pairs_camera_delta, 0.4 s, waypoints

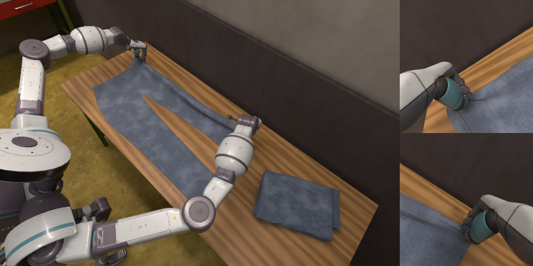R 272 4 1228, -3 56 83, 70 -58 41, 0, tips 21 46 153, 30 64 155, 6 63 153. L -401 -515 1548, -2 56 83, -70 59 -41, 0, tips 20 -45 154, 30 -62 155, 6 -60 153. Base. Camera 1102, 3 -56 -83

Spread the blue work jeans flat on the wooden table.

R: position x=+1 y=+0 z=+0 rotation rx=-0.2 ry=-0.2 rz=+0.1 thumb thumb_x=+4 thumb_y=+30 thumb_z=-12 index index_x=-2 index_y=-22 index_z=-10 middle middle_x=+1 middle_y=-8 middle_z=-4 | L: position x=-1 y=-1 z=+1 rotation rx=-0.1 ry=-0.1 rz=+0.1 thumb thumb_x=+5 thumb_y=-33 thumb_z=-14 index index_x=-2 index_y=+22 index_z=-10 middle middle_x=+1 middle_y=+6 middle_z=-4 | base forward=+0 left=+0 turn_left=+0.0
